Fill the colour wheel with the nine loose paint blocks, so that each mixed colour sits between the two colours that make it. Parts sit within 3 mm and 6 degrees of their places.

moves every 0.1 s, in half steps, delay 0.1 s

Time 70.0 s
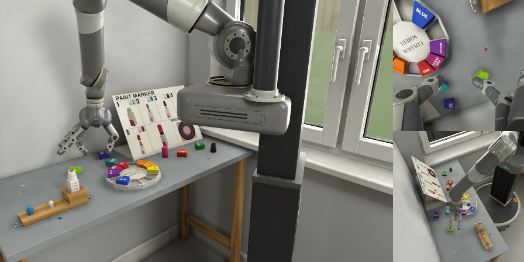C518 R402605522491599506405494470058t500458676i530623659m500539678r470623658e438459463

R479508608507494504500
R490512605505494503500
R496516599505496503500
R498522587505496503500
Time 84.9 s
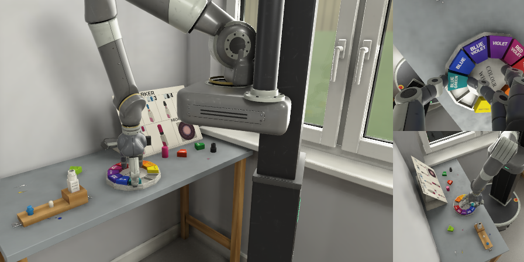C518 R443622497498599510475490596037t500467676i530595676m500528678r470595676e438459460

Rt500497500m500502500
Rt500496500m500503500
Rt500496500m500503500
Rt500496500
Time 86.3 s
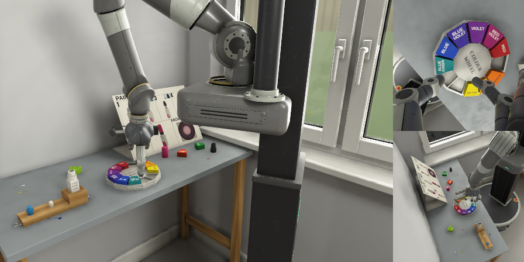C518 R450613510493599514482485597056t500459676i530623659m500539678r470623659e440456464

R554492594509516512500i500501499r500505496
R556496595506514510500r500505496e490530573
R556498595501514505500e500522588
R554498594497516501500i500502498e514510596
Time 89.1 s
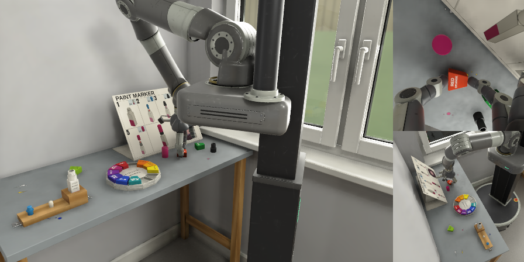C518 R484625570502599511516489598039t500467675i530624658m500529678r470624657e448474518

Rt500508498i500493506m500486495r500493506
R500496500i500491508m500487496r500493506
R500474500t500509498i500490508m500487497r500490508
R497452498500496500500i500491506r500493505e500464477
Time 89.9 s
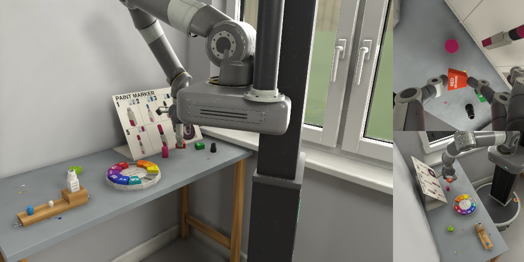C518 R481612568500599512497488599037t500468676i530609669m500528677r470605672e448464511

R469476473513436501500e481486450
R470480476516436500500e478496450
R470484476517436498500e472504445
R470488476518436497500e466516439
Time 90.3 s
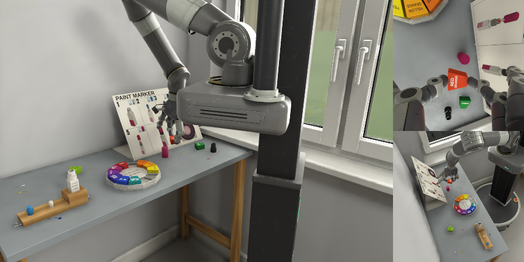C518 R473605562491597520445478581037t500468676i530604673m500528677r470606672e443460496

R467490474519434495500e464526435
R469492473520434493500e463534432
R469494473518434492500e466538432
R468496475518434489500e468540428
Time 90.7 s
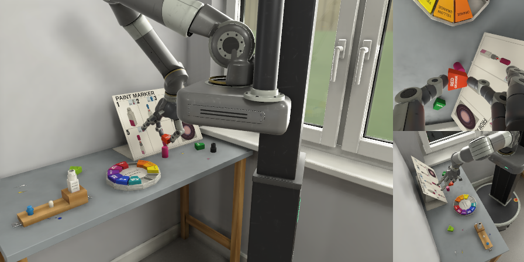C518 R466603556483595528413472540037t500468676i530603673m500528677r470606672e435467481

R466496476515436486500e476538430
R467498474513436482500e479536428
R468498475511436481500e483536433
R467500477507436481500e487534439
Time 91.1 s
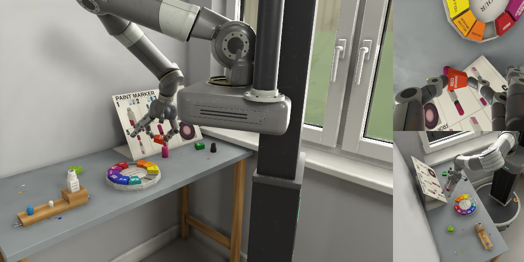C518 R459602551480594528402480495037t500468676i530603673m500528677r470606672e431473469

R466502478503436479500e490532446
R466504478501436478500e493528452
R466504476499436478500e498526464
R467504477494438478500e497526468
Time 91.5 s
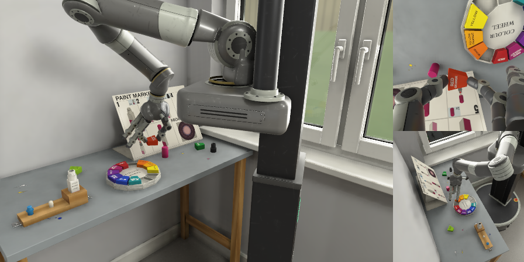C518 R451603545483596521418498442037t500468676i530603673m500528677r470606672e429482455

R466506478490438481500e496528479
R465508480488436481500
R467512481487436483500
R468514479486438485500
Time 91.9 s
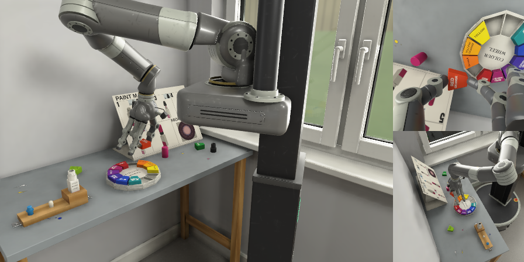C518 R444604540492599507456503410037t500468676i530603673m500528677r470606672e428487452

R468516479484438488500e494532503
R470520480484440491500e494532503
R473526482487446495500
R477528484489456498500
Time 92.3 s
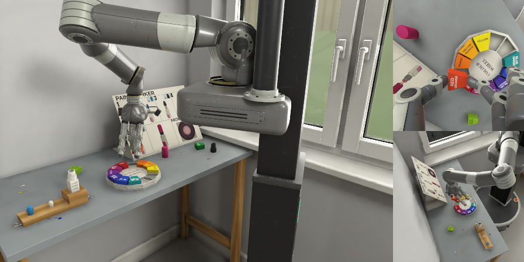C518 R437609535501600494502494400037t500468676i530603673m500528677r470606672e427494453

R484532488493468500500
R489534491496478502500
R494522494499490502500
R498506499
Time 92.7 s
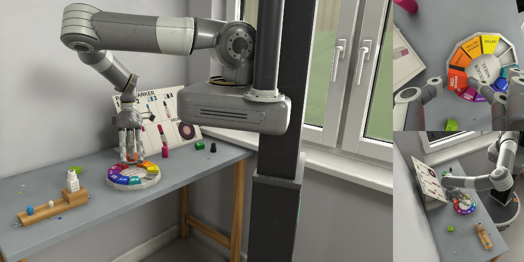C518 R434616532503599489524489404037t500468676i530603673m500528677r470606672e426498454

hold
hold
hold
R502504501
R503508502500498500500
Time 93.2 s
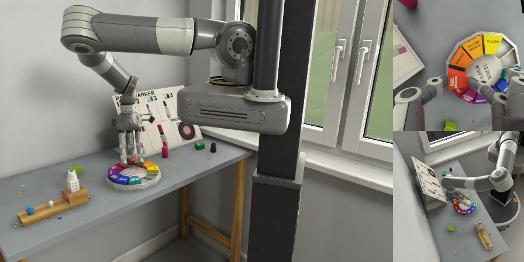C518 R434616532502599490524489404037t500468676i530603673m500528677r470606672e426498454

R503510502
R503510499
R503510499
R502510501
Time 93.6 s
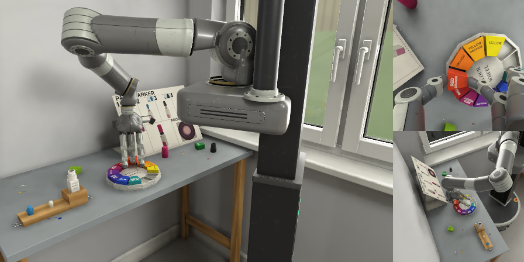C518 R434618533503599490525489404037t500468676i530603673m500528677r470606672e426499454

R502510501e499516497
R500510500e500514493
R500510500e499508497
R500512500e499504502
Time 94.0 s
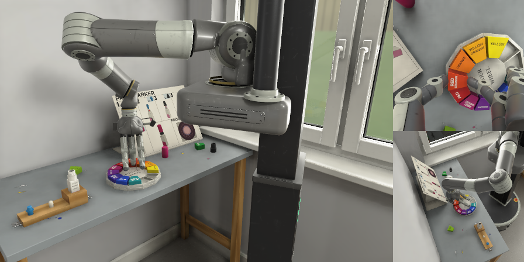C518 R435620533503599490525489404037t500468676i530603673m500528677r470606672e426502454

R500510500
hold
hold
R500502500t500505499m500492498r500501499
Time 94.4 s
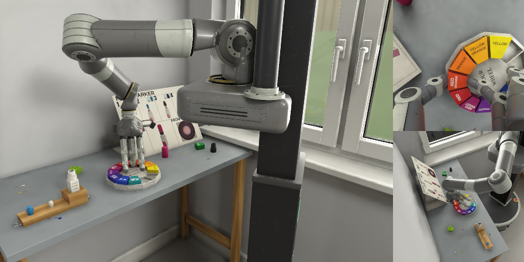C518 R434622533503599490525490404037t500468676i530603673m500528677r470606672e426503455

Rt500501500m500499500r500501500
Rt500499500m500501500
Rt500497500m500502500r500502499
Rt500496500m500503500
Rt500495500m500503500r500499501
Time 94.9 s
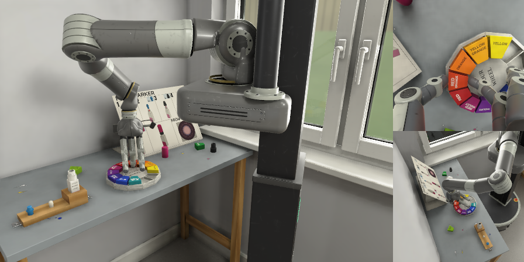C518 R434622533503599490525490404041t500466675i530603673m500531678r470606671e426503455

Rr500499500
Rt500496500
hold
Rt500499500i500501499m500501499r500505497
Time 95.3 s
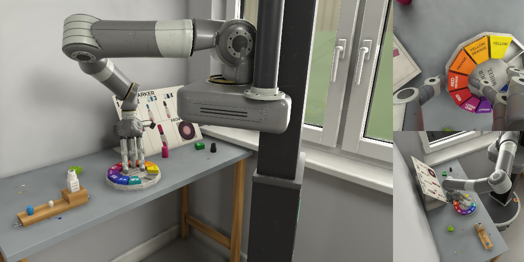C518 R434622533503599490525489404048t500462675i530603673m500533678r470600675e426503455

R502490501t500497500i500511493m500506500r500512493
R503468502i500512492r500518488
R515450511504508500500i500512492r500512492
R539450532512526503500i500506495r500513489
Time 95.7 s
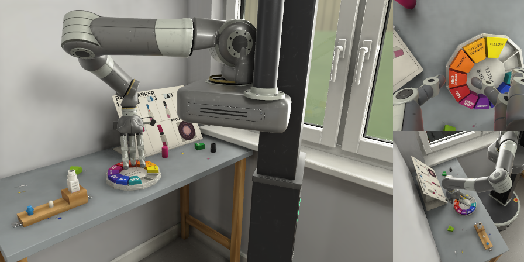C518 R436616534502600491523491403055t500459675i530614666m500538678r470615665e426499454

R562460549518540508500i500505496r500507494e500482507
R576470560523546513500i500507494m500501500r500505496e499490518
R583480564524550514500i500508493r500503497e498496527
R583486564525552517500r500505496
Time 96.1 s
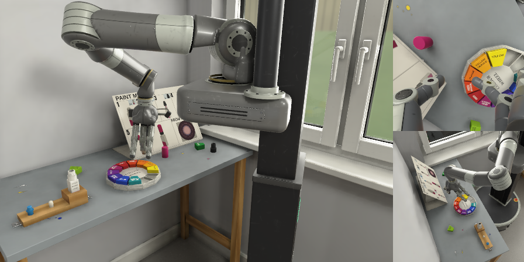C518 R449609545494600505494505400056t500459675i530620661m500539678r470619662e426496456

R582490566522552517500r500505495
R582494566518550517500e503500575
R584498567512550519500e505502591
R584500567508548518500e512496604
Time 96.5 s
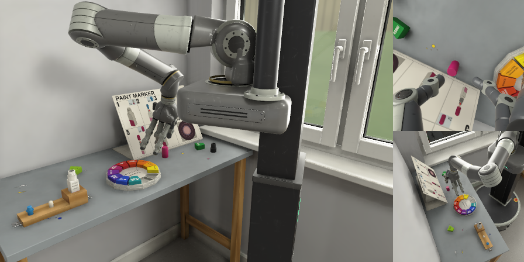C518 R470607562486596525449515415057t500459675i530625657m500539678r470624657e427495475

R582502566503548515500e523492612
R581504568498550515500e532494616
R579506567495548513500
R578510566494546510500
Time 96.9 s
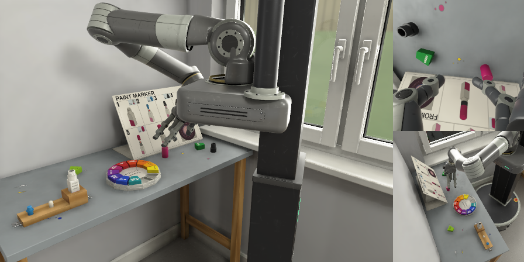C518 R488608577485594530420507440057t500459675i530625657m500539678r470624657e433493501

R572512560494542510500
R562514552497536510500e544504579
R549518542499530509500e537514560
R533524526499520506500
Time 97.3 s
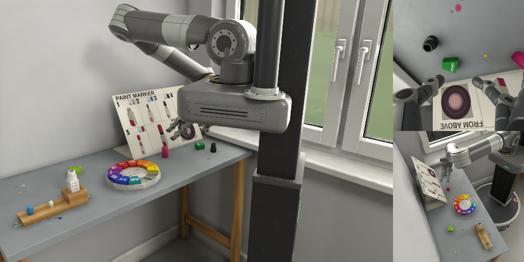C518 R501611588487594530407499462057t500459675i530625657m500539678r470624657e442492516

R521522516501512503500
R509512508502506501500
R502502501
hold
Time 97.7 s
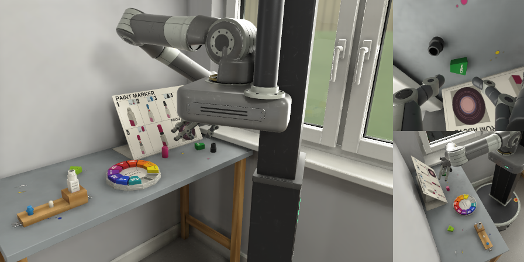C518 R505615591487594532405496471057t500459675i530625657m500539678r470624657e446495523

hold
R498514499m500499500
R497528498t500503500i500497502m500494499r500498502
R498534499i500500501m500497500r500501500
R501534498t500502500m500497500r500500501
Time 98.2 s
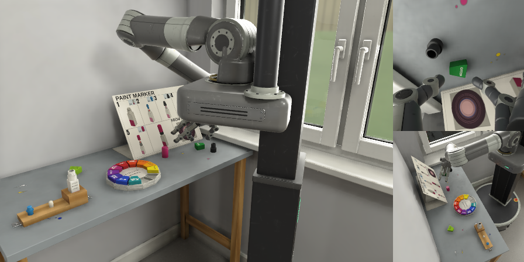C518 R504619591487594532405496470053t500460675i530623658m500537678r470624657e446498524

R499528497t500506500i500497503m500492499r500496504
R500520500t500504500i500501499m500496500r500499500e497518498
Rt500504500i500501499m500496500r500501499e500512500
Rt500504501m500497501
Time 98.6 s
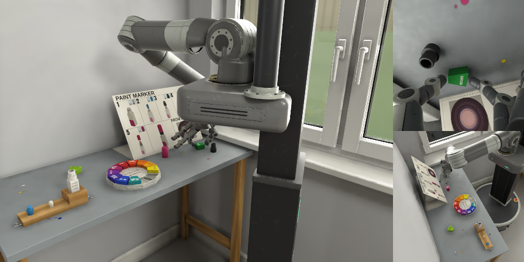C518 R504624591487594532405497470044t500464675i530622659m500531677r470621660e446502524

Rt500504501m500496501
Rt500504500m500496500
Rt500501500m500499500
Rt500504499i500498502m500493498r500500499
Rt500508497i500494505m500488496r500496503
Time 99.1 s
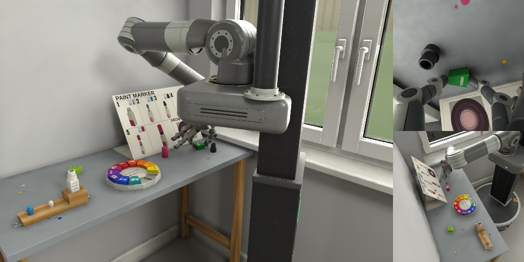C518 R504624591487594532405496470039t500467676i530624657m500529678r470623659e446502524

R498496499t500510497i500493506m500485495r500493506
R498476499i500492506r500493506
R495452493501496498500t500510498i500492506m500485496r500494504
R482446467501478494500i500492506r500495504e471472458
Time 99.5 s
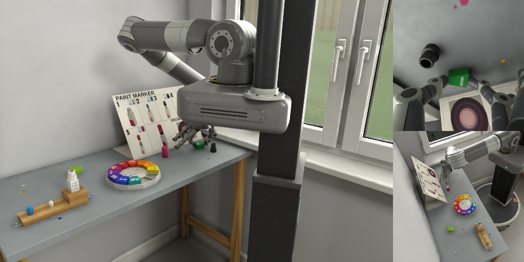C518 R504621590487594532405497470037t500468676i530617663m500528678r470614666e445498522

R466452439502462489500i500492505r500496503e456482433
R454464420505450487500i500492505r500494504e448490414
R447476412509444484500i500492505r500497502e446504397
R447484407509442484500i500492505r500499500e445514383
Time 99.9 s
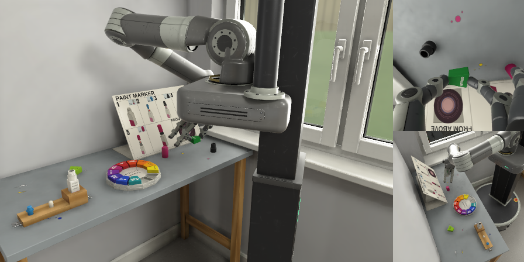C518 R496611576485594530419506442036t500468676i530607669m500528678r470607671e434496504

R447488404509442484500i500492505r500499500e454518376
R447490407508442486500i500492504r500498501e464514378
R446492409504442486500r500495503e476514378
R446496409499442486500r500494503e486512381
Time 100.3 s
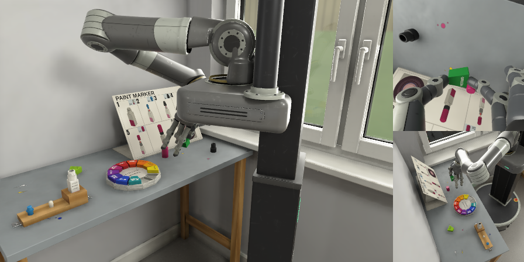C518 R485609558483594530448518416036t500468676i530599674m500528678r470606671e427499483

R446498409495440488500i500497501r500496502e492506389
R448502410489438491500e498500411
R448502410482438494500r500497501e504498433
R445504411479438497500e507496448
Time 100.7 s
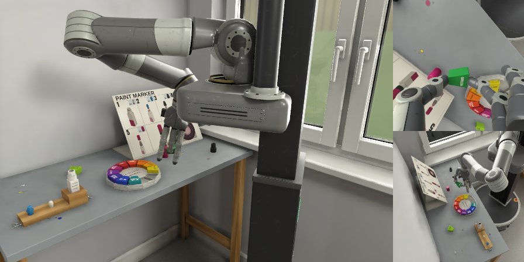C518 R472608535481597517499517401036t500468676i530594676m500528678r470600674e426501454

R446506413475438499500e505494464
R447510416475438504500r500496501e503494479
R448512422475442507500e504498486
R457516431481450510500e502500489
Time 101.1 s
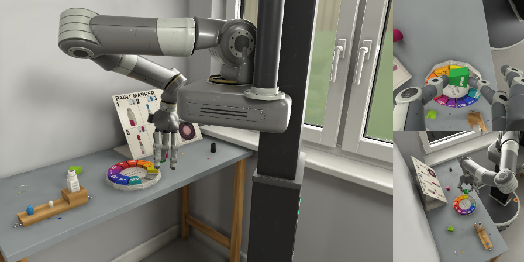C518 R462610517479598494540502408036t500468676i530594676m500528678r470597675e427500447

R465518441485460510500e503508495
R473522459488470509500
R483524474493480508500
R491514488
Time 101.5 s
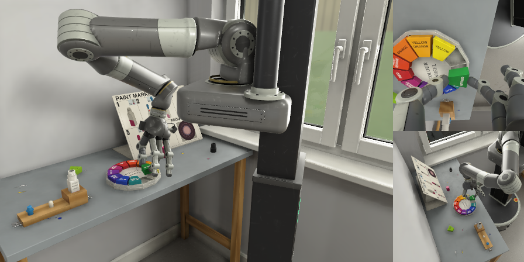C518 R453615503478594475568496427036t500468676i530594676m500528678r470594676e428502444

R498504496
hold
hold
hold
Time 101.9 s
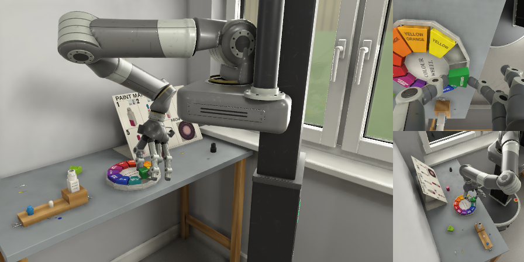C518 R452616502477594474570497428036t500468676i530594676m500528678r470594676e428502444

R500504500500498500500
R500508500
R500510500
R499512502
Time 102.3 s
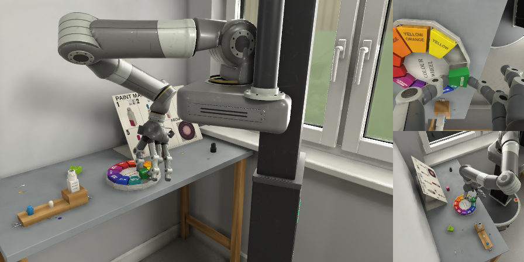C518 R452617502478594474570497429036t500468676i530594676m500528678r470594676e427504444

R499512502
R500510500
R500510500
R500510500
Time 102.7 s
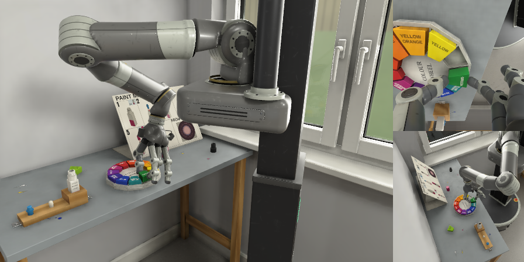C518 R452620502478594474570497429036t500468676i530594676m500528678r470594676e427505445

R500510500
R500508500
R500500500
hold
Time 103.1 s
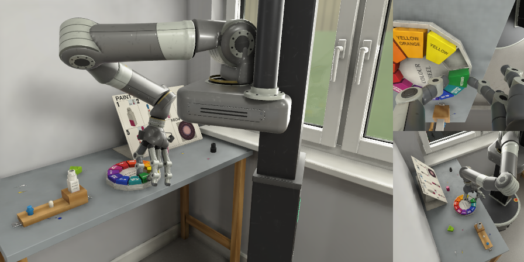C518 R452621502477594474570497429036t500469676i530594676m500528678r470594676e427506445

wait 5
Rt500504499m500493498
Rt500499500m500501500
Rt500498500m500502500
Rt500497500m500502500
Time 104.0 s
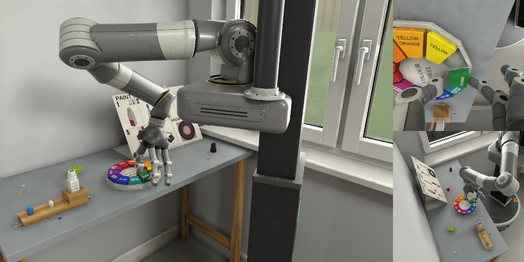C518 R452621502478594474570497429039t500468676i530594676m500530678r470594676e427506445

Rt500496500m500503500
Rt500494500i500510495m500505500r500510495
Rt500494500i500519489m500504500r500516491
Rt500495500i500520489r500522488
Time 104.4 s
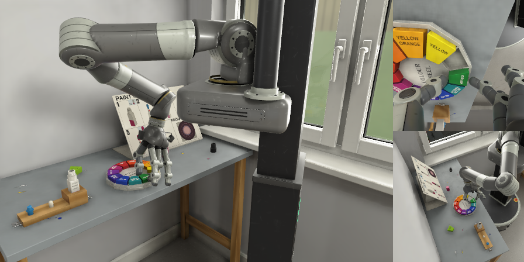C518 R452621502478594474570497429048t500463676i530602672m500534678r470601672e427506445

Rt500496500i500519487r500517490
Rt500497500i500513490m500501500r500512492
R498484499500498500500t500494500i500509493m500504500r500508493
R495460501502494501500t500494500i500506496r500507494
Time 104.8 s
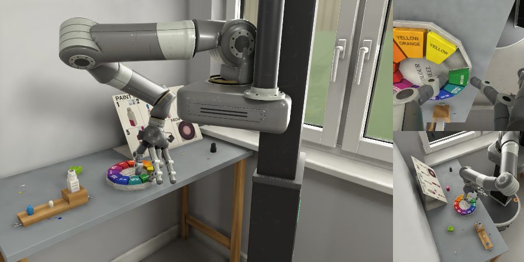C518 R452620502478594474571497429053t500459676i530622659m500536678r470620661e427505445

R478450506510482506500t500498500
R456458512522462515500t500501500
R440470516533448519500e524516419
R434480518538446518500t500502500i500501499e531534407
